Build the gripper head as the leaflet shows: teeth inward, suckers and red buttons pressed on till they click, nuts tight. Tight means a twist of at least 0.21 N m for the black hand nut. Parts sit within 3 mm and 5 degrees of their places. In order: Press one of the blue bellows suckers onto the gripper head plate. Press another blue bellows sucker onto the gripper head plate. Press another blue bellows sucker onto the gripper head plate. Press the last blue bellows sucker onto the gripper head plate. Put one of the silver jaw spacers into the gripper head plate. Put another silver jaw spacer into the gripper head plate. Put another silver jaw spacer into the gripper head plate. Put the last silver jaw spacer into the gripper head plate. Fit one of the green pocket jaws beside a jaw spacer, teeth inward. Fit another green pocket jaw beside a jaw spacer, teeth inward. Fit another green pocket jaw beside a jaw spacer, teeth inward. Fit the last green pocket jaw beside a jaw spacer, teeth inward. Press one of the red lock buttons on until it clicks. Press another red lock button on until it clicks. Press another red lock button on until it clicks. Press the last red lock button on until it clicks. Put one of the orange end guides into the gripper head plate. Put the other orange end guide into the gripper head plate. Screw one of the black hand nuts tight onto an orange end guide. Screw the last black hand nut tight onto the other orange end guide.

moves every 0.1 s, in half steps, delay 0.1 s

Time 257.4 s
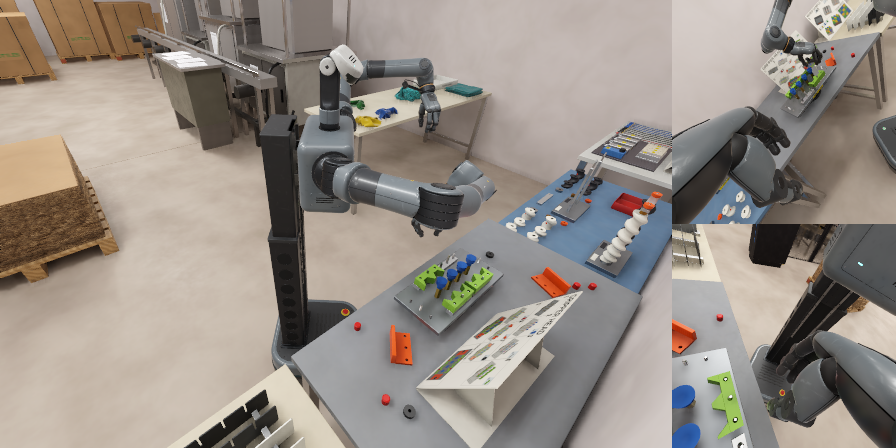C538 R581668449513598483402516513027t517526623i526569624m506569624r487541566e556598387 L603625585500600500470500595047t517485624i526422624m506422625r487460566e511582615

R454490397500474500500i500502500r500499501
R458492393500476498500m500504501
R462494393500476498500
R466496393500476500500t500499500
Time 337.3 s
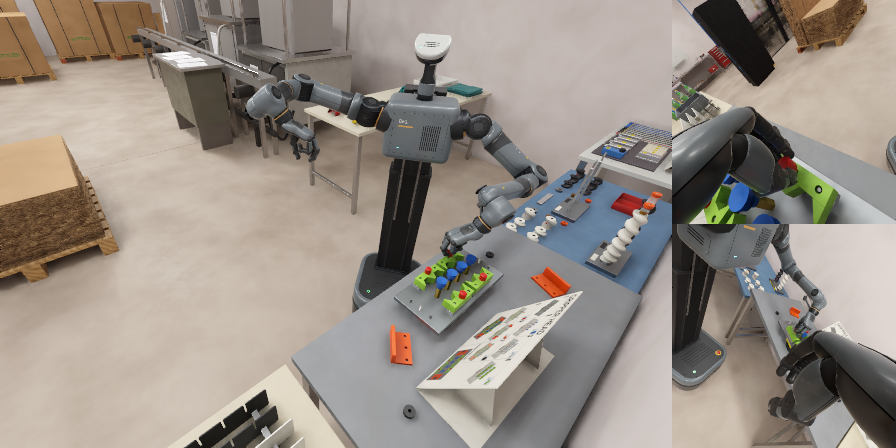C538 R477625504500600499599500483030t517524624i526570625m506570624r487541566e470589588 L611695459497599510599501516013t516470624i525441626m506440624r486457556e697650520

L500514500
hold
hold
hold
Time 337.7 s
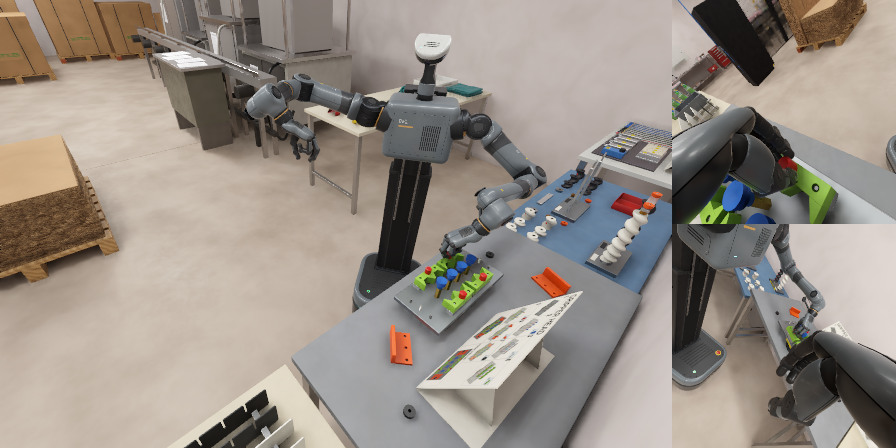C538 R477625504500600499599500483030t517524624i526570625m506570624r487541566e470589588 L611696459498599510599501516013t516470624i525441626m506440624r486457556e697651520

L500508498
L500514498
L500516498
L500518498t502477492m500507497
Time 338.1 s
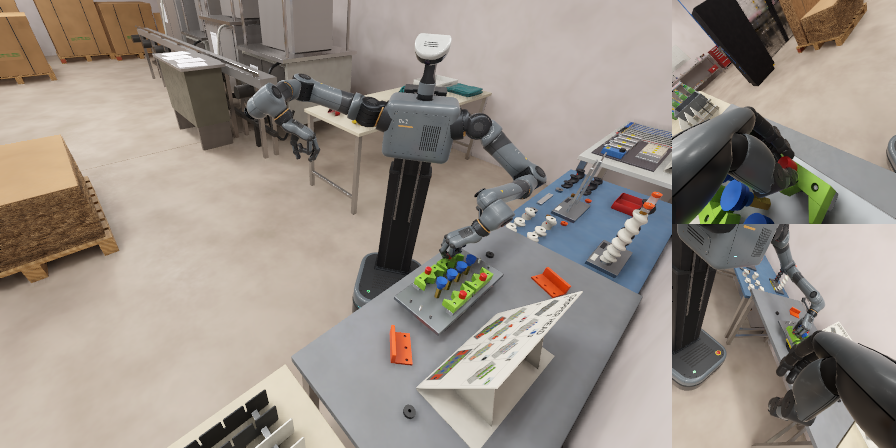C538 R477625505500600499599500483030t517524624i526570625m506570624r487541566e470589588 L611697459497600509599501516012t517470624i524442625m506441624r486457556e696651520

hold
hold
hold
L500502498
L500494498
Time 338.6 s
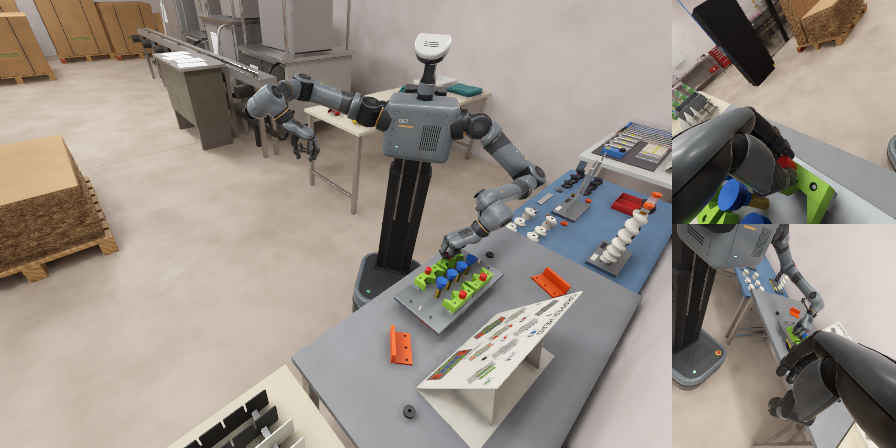C538 R477625505500600499599500483030t517524624i526570625m506570624r487541566e470589588 L611698459497599510599501516012t517470624i524442625m506440624r486457556e697651520

L500494498
hold
L500494498
hold
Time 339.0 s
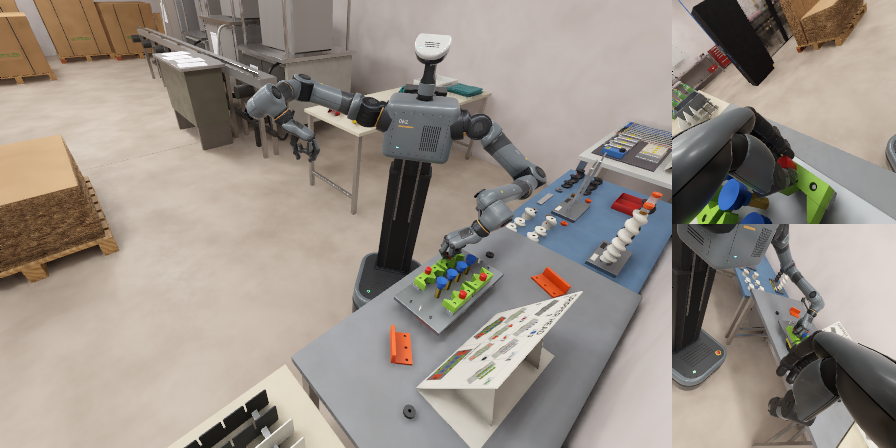C538 R477625505500600499599500483030t517524624i526570625m506570624r487541566e470589588 L611697459497599510599501516012t517470624i524442625m506440624r486457556e697651520

Lt501483495i499510497m500505498
Lt500494499i500503499m500502499
Lt500501500i500499500m500499500
Lt500501500m500499500
Lt500501500i500499500m500498500
Lt500501500i500498500m500498500
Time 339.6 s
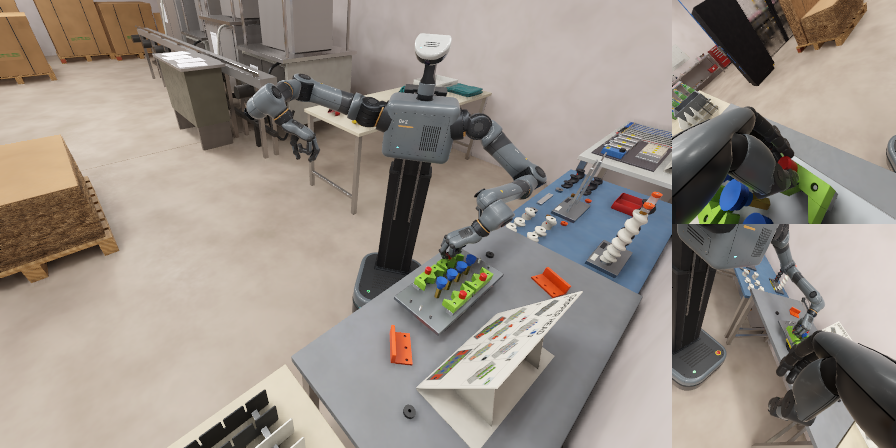C538 R477625504500600499599500483030t517524624i526570625m506570624r487541566e470589589 L611697459497599510599501516017t517473624i525439626m506439624r486457556e697651520

Lt500504499i501493499m500494500r500501502
Lt500507499i501487499m500492500r500501505
Lt500506499i501491499r500503506
Lt500501500i500496500r500502506
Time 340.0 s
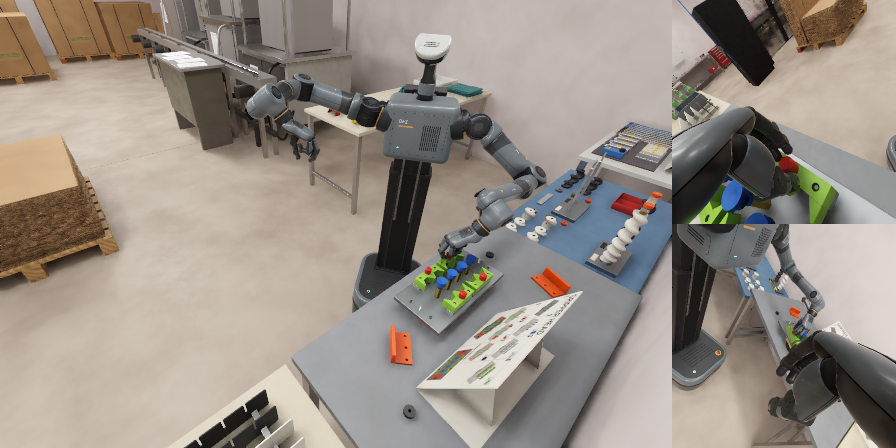C538 R477625504500600499599500483030t517524624i526570625m506570624r487541566e470589588 L611697459497599510599501516032t517479623i526429625m506431624r487459561e697651520

L500496500r500501505
L500474500i500501500r500500504
L506450500
L532438497t500499500
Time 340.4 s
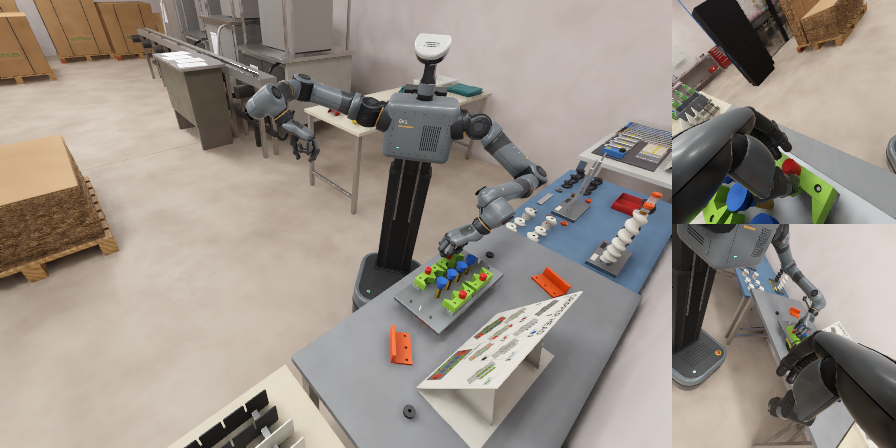C538 R477625504500600499599500483030t517524624i526570625m506570624r487541566e470589588 L611691459497599510599501516031t517477624i526430625m506430624r487460566e698649519

L564442491498498500500
L590458488498496500500
L606476486498496500500
L612490485498496498500
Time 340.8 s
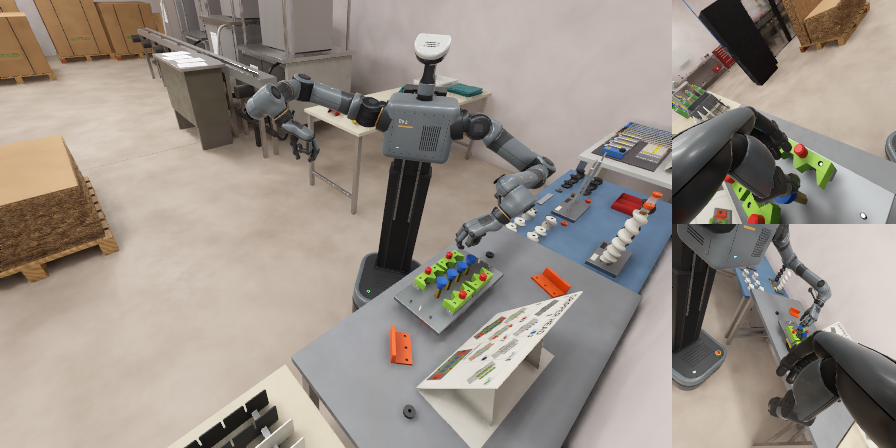C538 R477625504500600499599500483030t517524624i526570625m506570624r487541566e470589588 L629682456497600508598501518030t517477624i526430625m506430624r487460566e706641526

L612498483498496498500
L612504483498496498500
L612508483498496498500
L612512483498496498500
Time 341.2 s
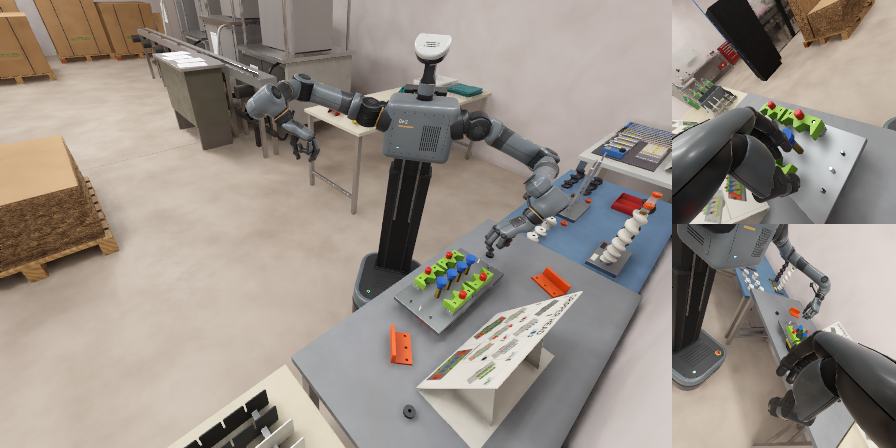C538 R477625504500600499599500483030t517524624i526570625m506570624r487541566e470589588 L656682452498600505598501522030t517477624i526430625m506430624r487460566e711637534

L610516484498496498500
L608520484498496498500
L608522484498496498500e506492508
L608524482498496498500
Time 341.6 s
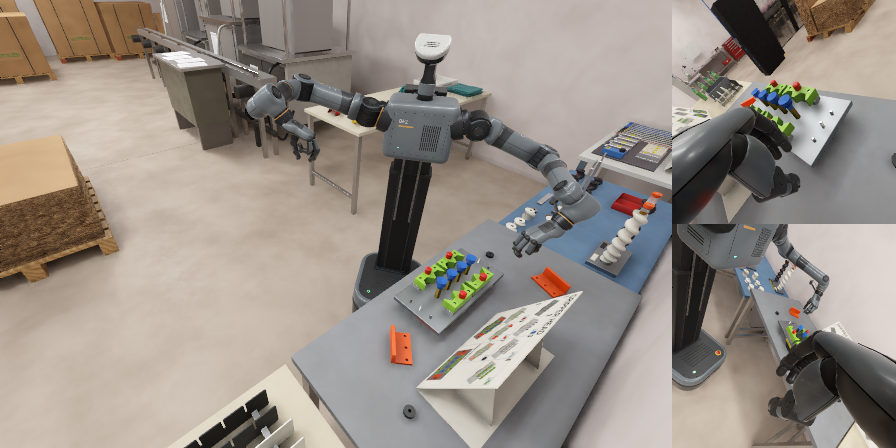C538 R477625504500600499599500483030t517524624i526570625m506570624r487541566e470589588 L677686450498600504597501524030t517477624i526430625m506430624r487460566e713636538

L608526482498494496500
L606532484498494496500
L606538484496496498500
L602544484496496498500
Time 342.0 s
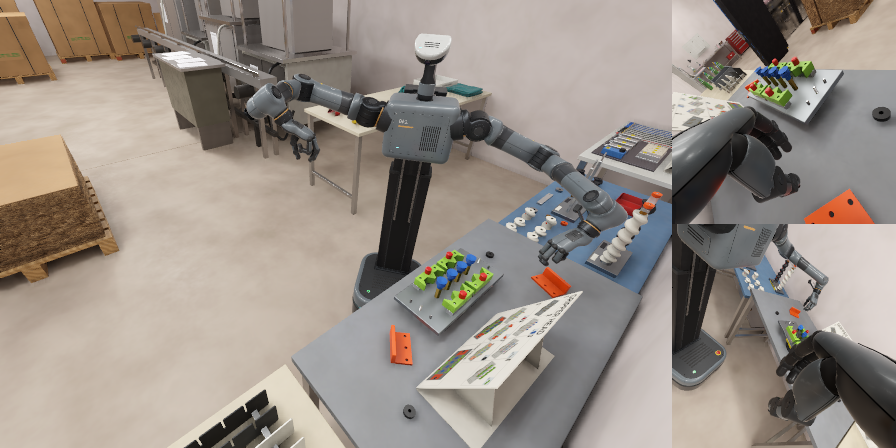C538 R477625504500600499599500483030t517524624i526570625m506570624r487541566e470589588 L700693446499600502596500528030t517477624i526430625m506430624r487460566e712638535

L594548484
L574554488498498498500
L552556491498498498500
L528550495
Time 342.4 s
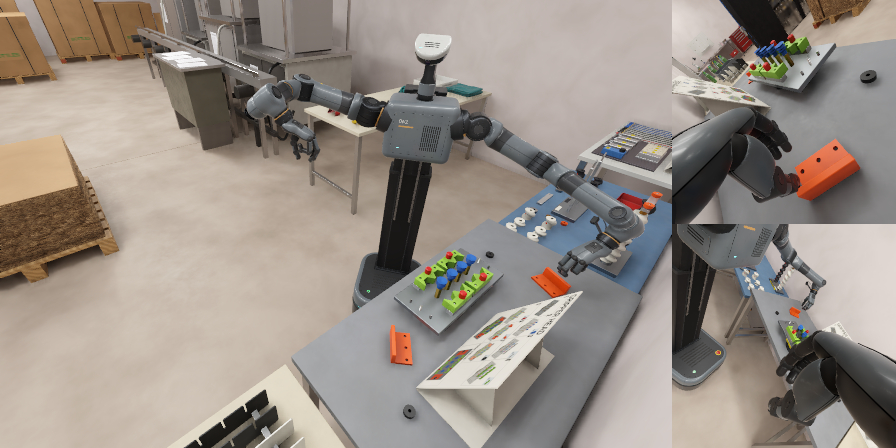C538 R477625504500600499599500483030t517524624i526570625m506570624r487541566e470589588 L718706444499600500595501530030t517477624i526430625m506430624r487460566e707641526

L510542498
L500524500
L500508500
L500500500
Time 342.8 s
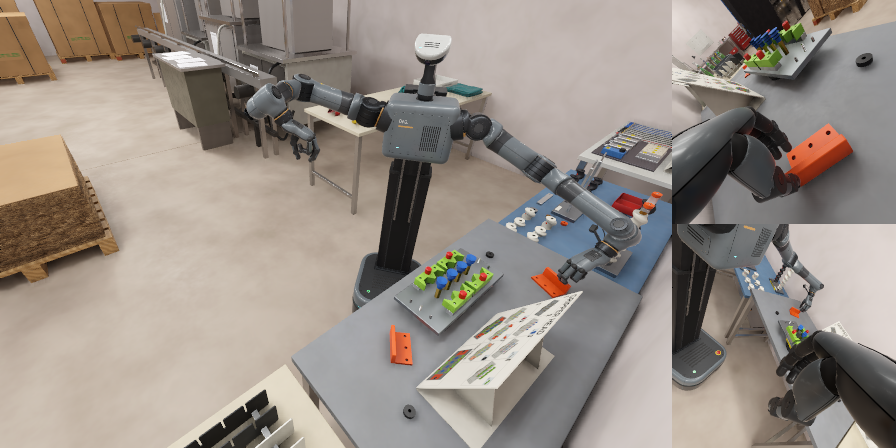C538 R477625504500600499599500483030t517524624i526570625m506570624r487541566e470589588 L718710444500600500595500530030t517477624i526430625m506430624r487460566e704642524

hold
L500502500t500498500i500502500m500501500
L502512504t500496499i500503499
L502522508502500498500t500499500i500502500
L502530506
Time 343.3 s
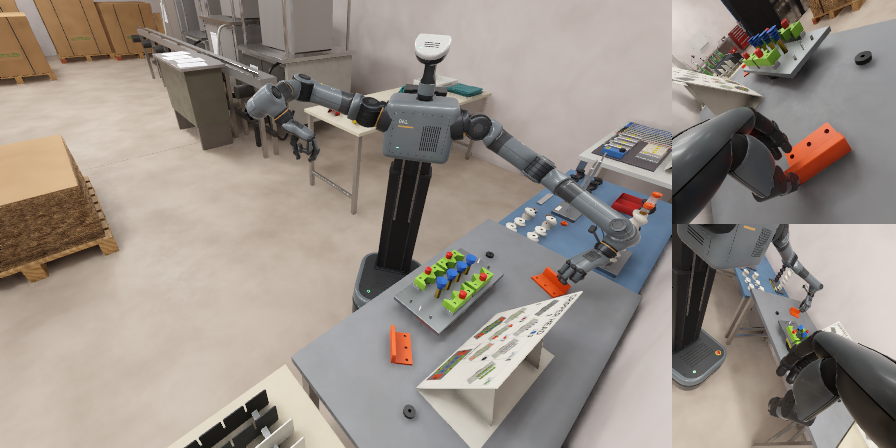C538 R477625504500600499599500483030t517524624i526570625m506570624r487541566e470589588 L718712445501600501595499530026t517474623i525432624m506431624r487460566e704643524

L502530502
L500524500
L500516498
L500510500
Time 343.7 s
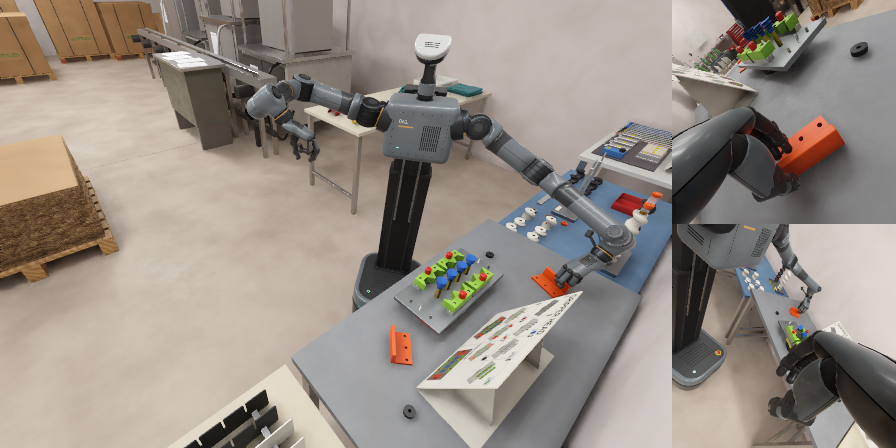C538 R477625504500600499599500483030t517524624i526570625m506570624r487541566e470589588 L719718445501600501595499530027t517475624i525432625m506431624r487460566e702645521

hold
hold
hold
Lt500495500i499506500m500504500
hold
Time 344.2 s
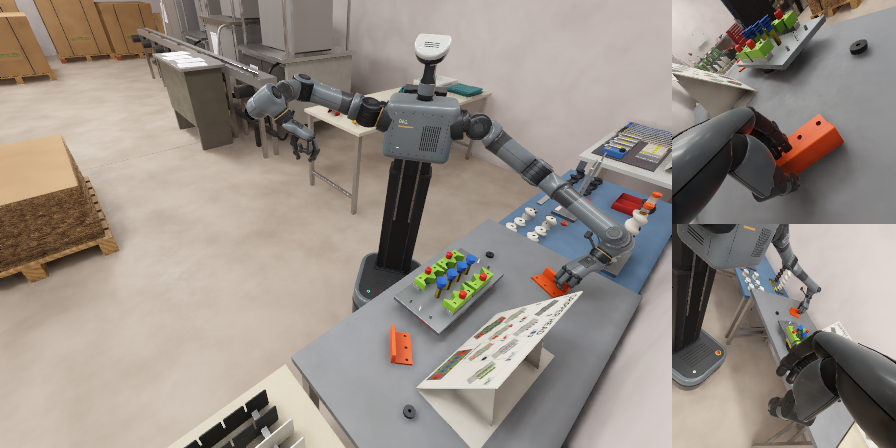C538 R477625504500600499599500483030t517524624i526570625m506570624r487541566e470589588 L718718445501600501595499530023t517473624i525434625m506433624r487460566e702645521

Li499506500m500504501
Lt500496500i499506500m500504501
Lt500496500i499506500m500505500
Lt500496500i499507500m500506500
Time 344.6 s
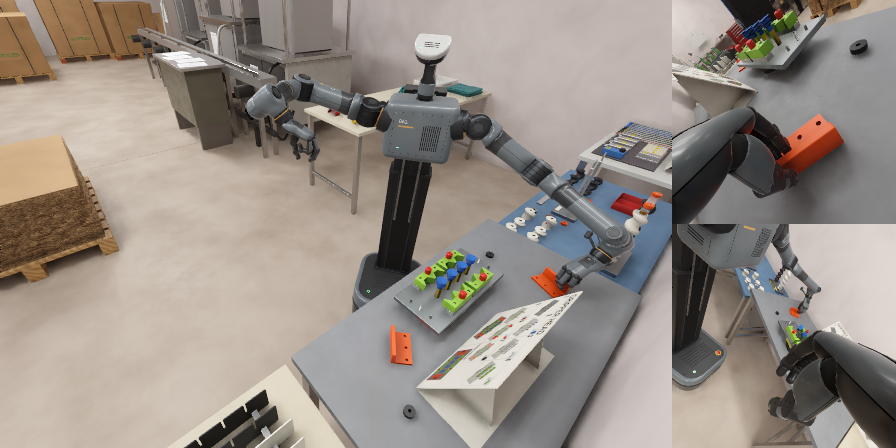C538 R477625504500600499599500483030t517524624i526570625m506570624r487541566e470589588 L718718445501600501595499530013t517469624i525441625m506437625r487460566e702645521

Lt500496500i499507499m500506499
Lt500501500i500502499m500506500
L500500500m500506500
L500498500t500497499i500502499m500500499
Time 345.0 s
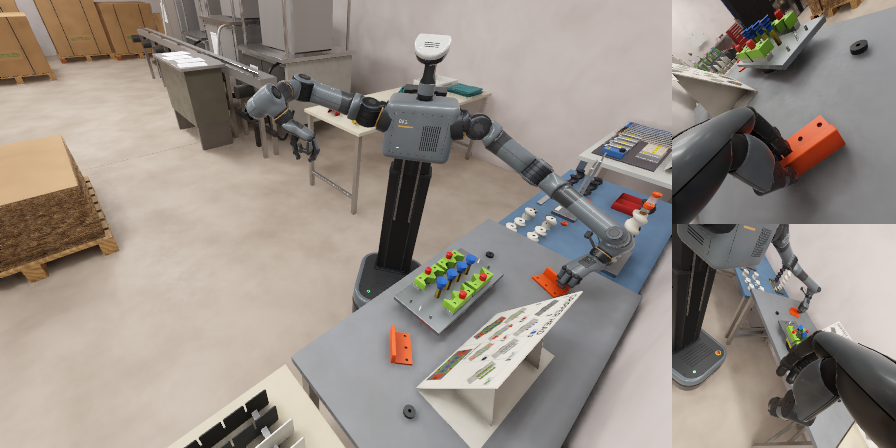C538 R477625504500600499599500483030t517524624i526570625m506570624r487541566e470589588 L718718445501600501595499530010t517470624i524443625m506444625r487460566e702645521

L500492500t501485496i499508498m500503498r500500499
L500484500t503473491i499514496m500508495r500500497
L500468500t504467486i499518493m500514493
L500448502r500500497e524478523
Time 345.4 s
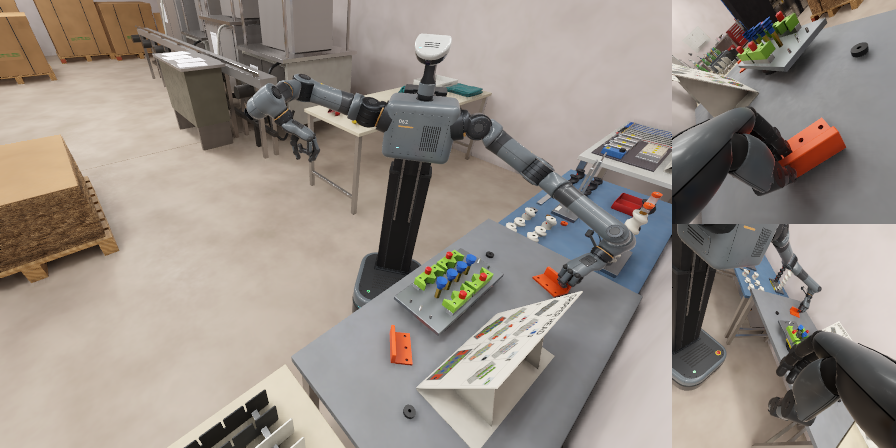C538 R477625504500600499599500483030t517524624i526570625m506570624r487541566e470589588 L718713445501600501595499530006t516466623i524444626m506443624r487460564e703644523

L500450502i498519491m500515492r500500497
L500474502
Lr500500497
hold
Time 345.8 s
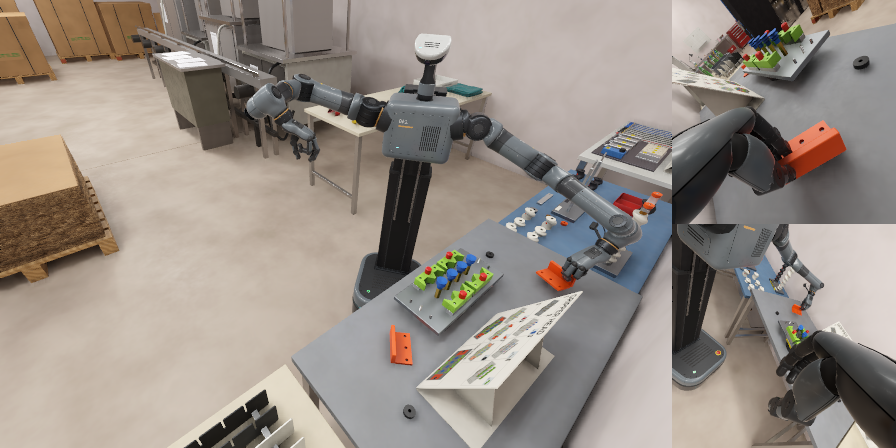C538 R477625505500600499599500483030t517524624i526570625m506570624r487541566e470589588 L718708445501600501595499530006t516466623i524444625m506443624r487460561e706641526

Lr500499497
hold
L496494500
L484478498500498502500t505470487r500499499
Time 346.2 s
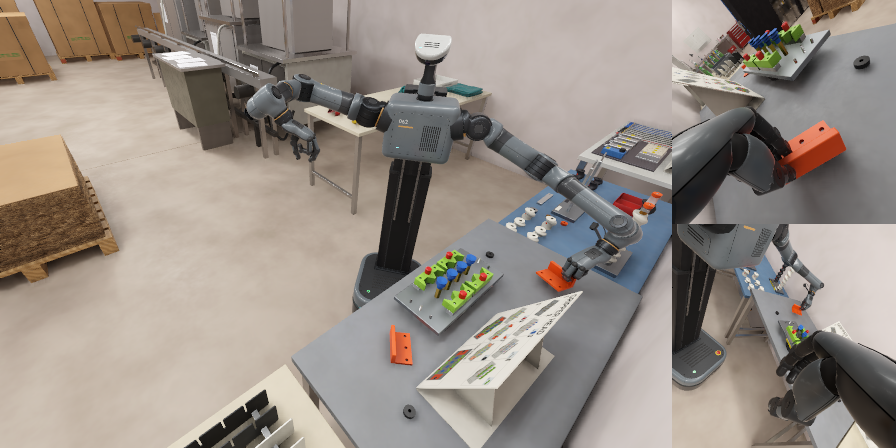C538 R477625504500600499599500483030t517524624i526570625m506570624r487541566e470589588 L718708445501600501595499530006t516466623i524444625m506443624r487459558e706641526

L468462491500496502500
L444450485500494502500
L424448482502494502500r500499499
L412448478502492502500
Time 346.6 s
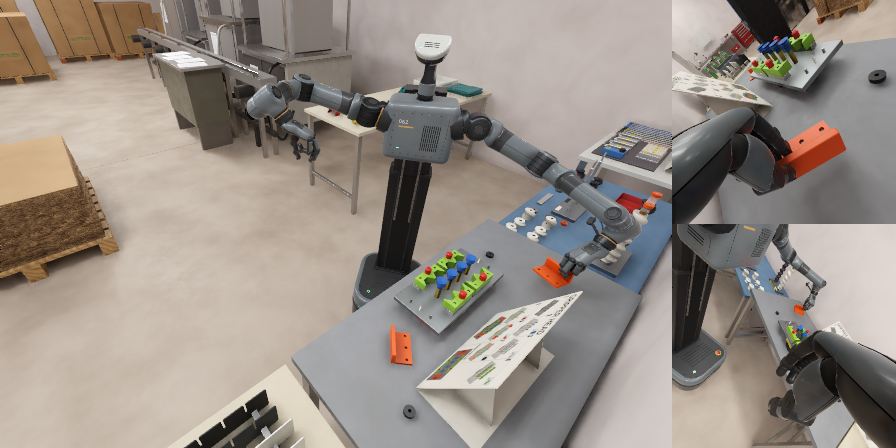C538 R477625504500600499599500483030t517524624i526570625m506570624r487541566e470589588 L705697441500600501594500534006t516466623i524444625m506443624r487458557e709640530

L407450476500492502500
L405454474500492502500
L403456474502492504500e498492490
L403458474502490504500
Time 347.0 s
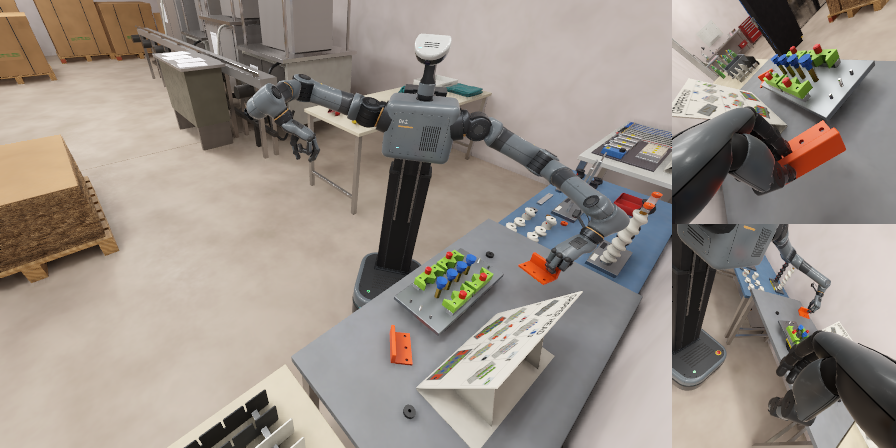C538 R477625504500600499599500483030t517524624i526570625m506570624r487541566e470589588 L687689436499600502592500539006t516466623i524444625m506443624r486457556e709638529

L403460474500490504500
L401464474500492504500
L399466474500492504500
L399468474500490504500
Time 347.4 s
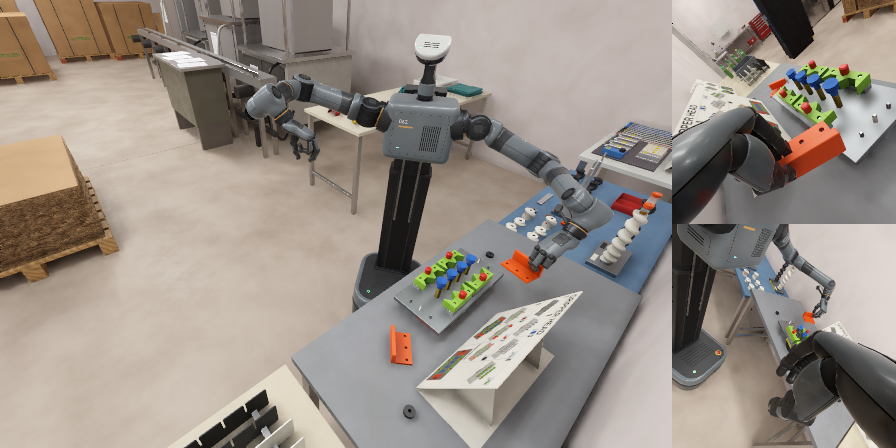C538 R477625504500600499599500483030t517524624i526570625m506570624r487541566e470589588 L665681430497600503589502545006t516466623i524444625m506443624r486457556e706639523

L399468474500490502500
L399470474500492502500
L399472472500492504500t506469487
L397476472500490504500
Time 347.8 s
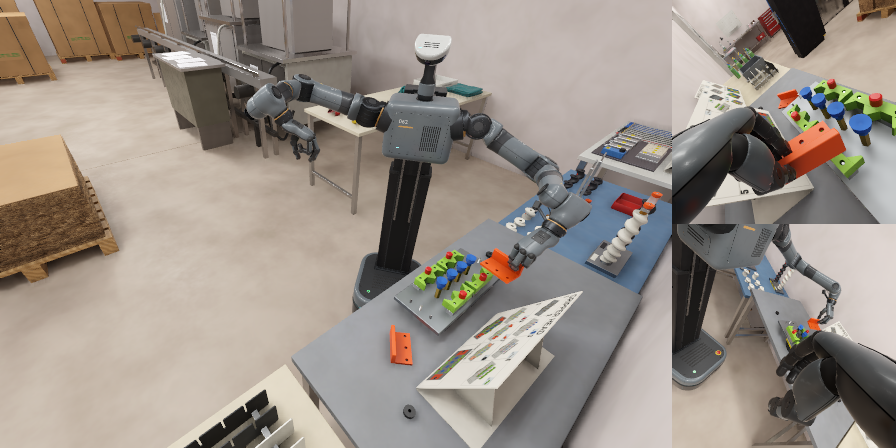C538 R477625504500600499599500483030t517524624i526570625m506570624r487541566e470589588 L643675424495600503586503551006t516466623i524444625m506443624r486457556e699640514

L397480474500490504500
L397484474500490504500
L397486472500490502500
L395492472498490502500
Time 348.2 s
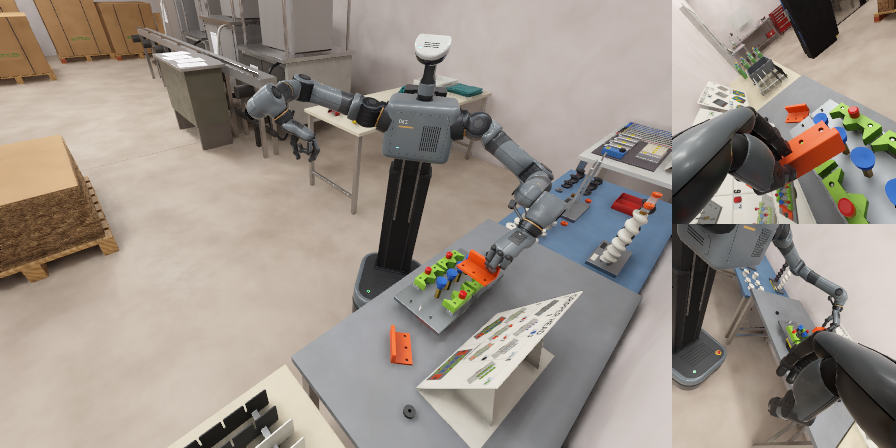C538 R477625504500600499599500483030t517524624i526570625m506570624r487541566e470589588 L618671417493600503581504558006t516466624i524444625m506444624r486457556e688642504

L395500472498490504500
L399512474500492504500
L403524474500492504500
L413544476498492502500
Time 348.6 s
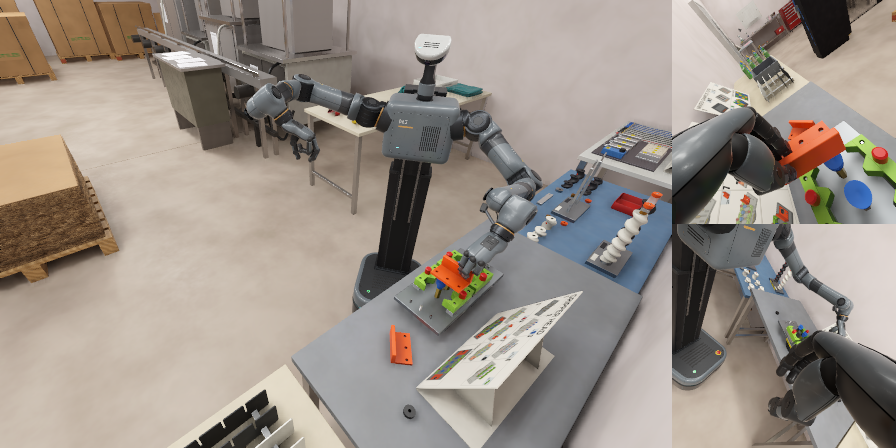C538 R477625504500600499599500483030t517524624i526570625m506570624r487541566e470589588 L598674411490599503578506563006t516466624i524444625m506444624r486457556e673644495

L428564480498492502500
L456572489
L482570496
L498560498
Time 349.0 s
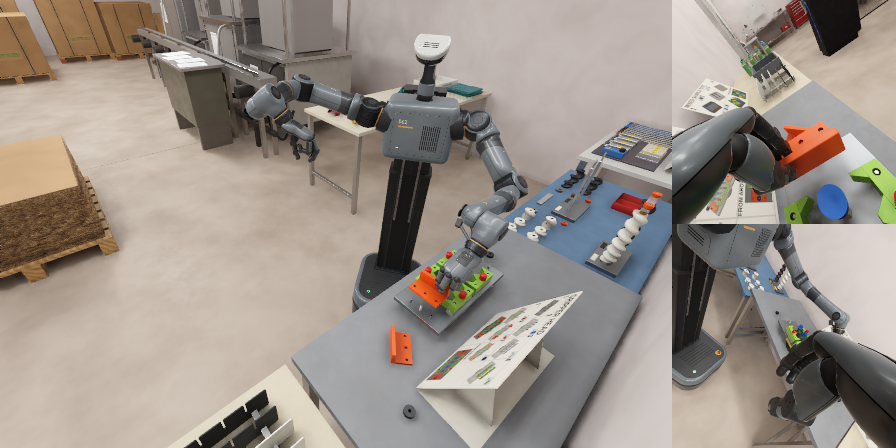C538 R477625504500600499599500483030t517524624i526570625m506570624r487541566e470589588 L587688409490599502576506565006t516466624i524444625m506444624r486457556e664649494

L502546500
L502526500
hold
hold
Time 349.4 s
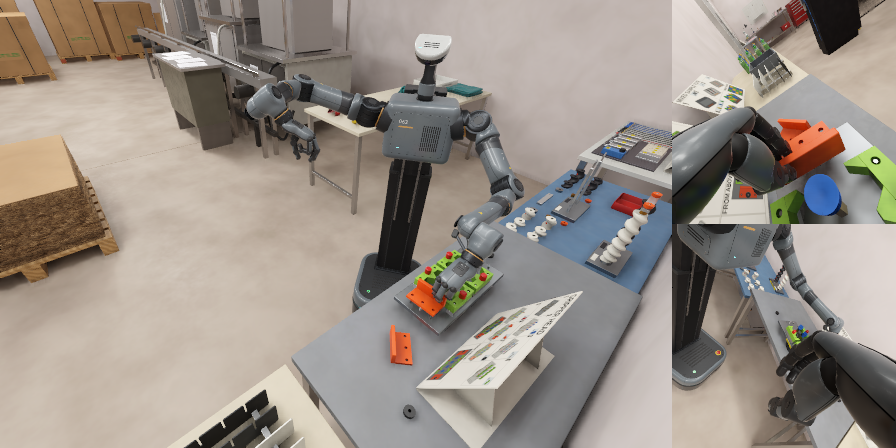C538 R477625504500600499599500483030t517524624i526570625m506570624r487541566e470589588 L587694408490599502575507565006t516466624i524444625m506444624r486457556e663651495

hold
L504508504504502500500
L506516504506504500500
L504516502
L502512500
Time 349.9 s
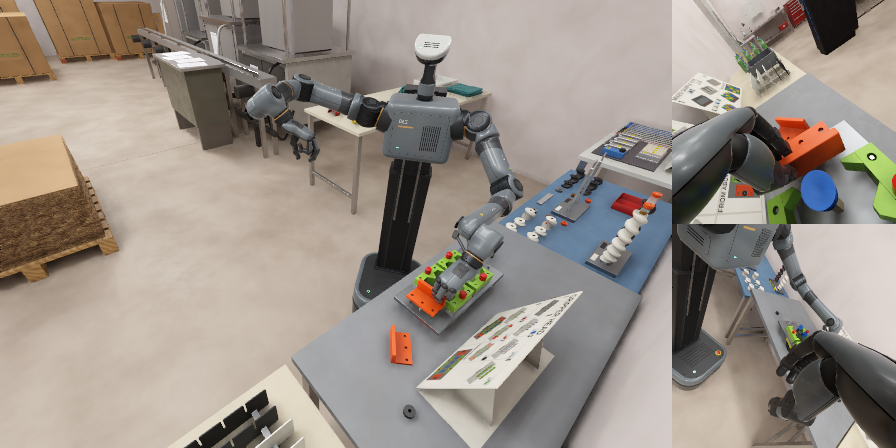C538 R477625504500600499599500483030t517524624i526570625m506570624r487541566e470589588 L588697409490599504577505564006t516466624i524444625m506444624r486457556e662651495

L502514502
L502516502
L502516500
L500516500
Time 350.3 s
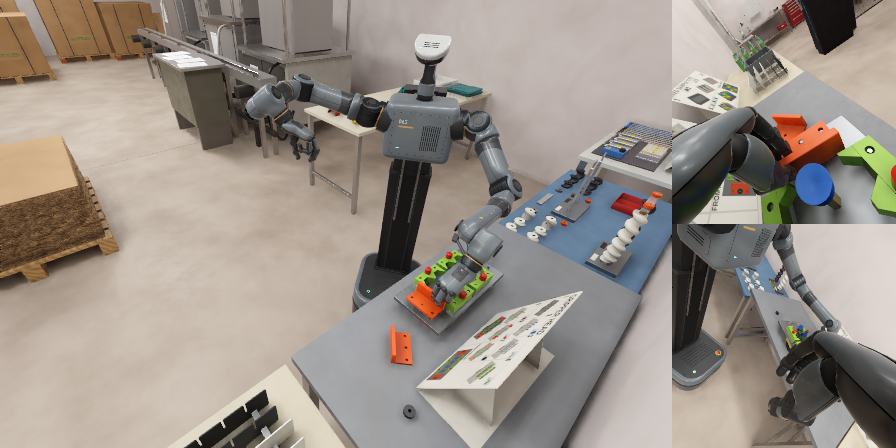C538 R477625504500600499599500483030t517524624i526570625m506570624r487541566e470589588 L589700409490599504577505564006t517466624i524444625m506444624r486457556e662652495

hold
hold
hold
hold
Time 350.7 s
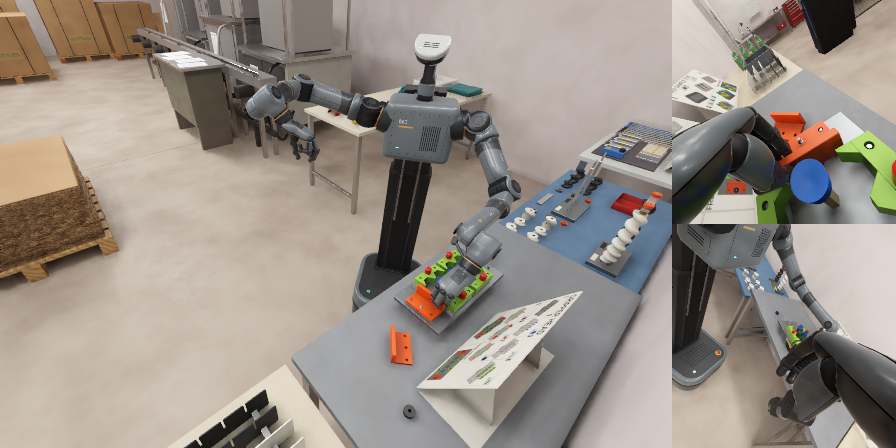C538 R477625504500600499599500483030t517524624i526570625m506570624r487541566e470589588 L588702409490599504577505564006t516466624i524444625m506444624r486457556e661652496

hold
L502500500
L502504500
L500510500
L500512502
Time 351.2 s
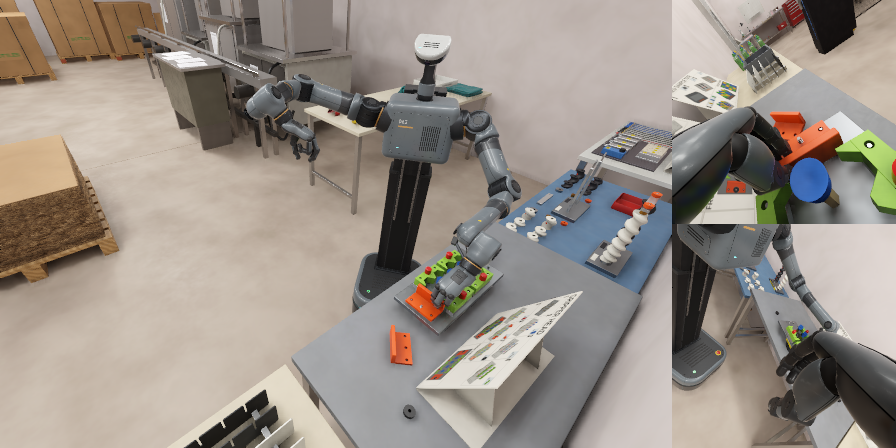C538 R477625504500600499599500483030t517524624i526570625m506570624r487541566e470589588 L588703409490599504577505564006t517466624i524444625m506444624r486457556e661652496

L500508502
hold
L502502500
hold
Lt505476491i499515494m500511495
Lt501492498i500505499m500504499
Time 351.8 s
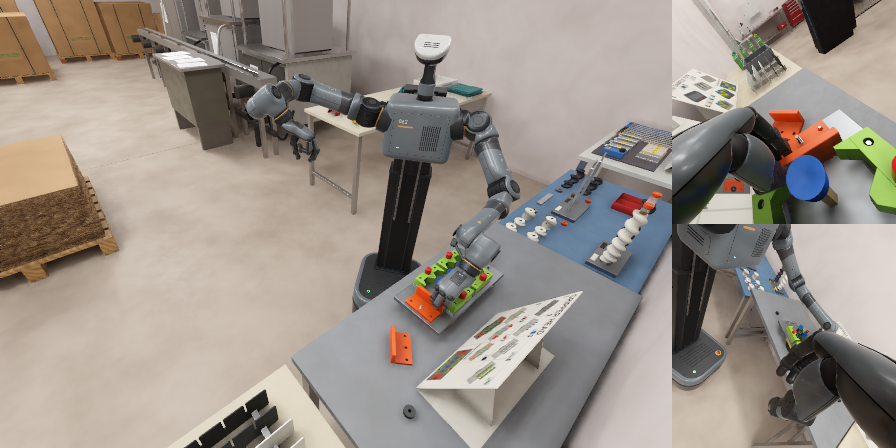C538 R477625505500600499599500483030t517524624i526570625m506570624r487541566e470589588 L588703409490599504577505564006t517466624i524444625m506444624r486457556e661653496

Lt500501500i500499500m500499500
Lt500501500i500499500m500499500
Lt500502499i500498499m500498499
Lt500502500m500498500
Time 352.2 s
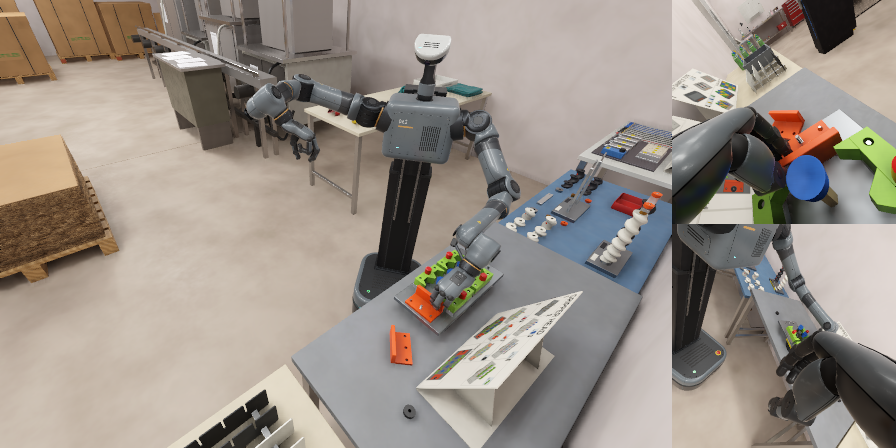C538 R477625504500600499599500483030t517524624i526570625m506570624r487541566e470589588 L588704409490599504577505564010t517468624i524442626m506442625r486457556e661653496

Lt500505500i501493500m500495500r500501502
Lt500507500i501490499m500492500r500501505
Lt500507500i501492500m500494500r500501505
Lt500503500i500497500r500501505
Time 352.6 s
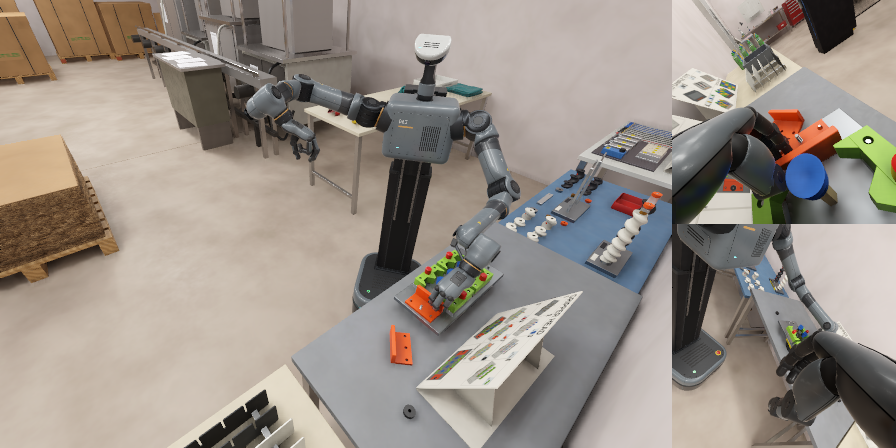C538 R477625504500600499599500483030t517524624i526570625m506570624r487541566e470589588 L589704409490599504577505564024t517475624i525433625m506434624r487459561e661653496

L500494500t500498500r500501505
L498474500i500502500r500501505
L502450502
L514428510e532478497
